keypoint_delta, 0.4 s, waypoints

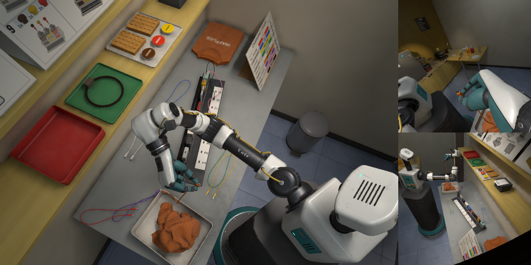R 1 738 202, 78 58 -21, -24 -2 -97, 0, tips 15 39 124, 16 57 125, 7 45 66, -10 42 59, -21 41 53. Base. Camera 1352, 2 89 45, 100 -2 0

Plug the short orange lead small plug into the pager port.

R512459484512475483510476484t500504498i500496499m500500500r500500500l500500500 B500500500
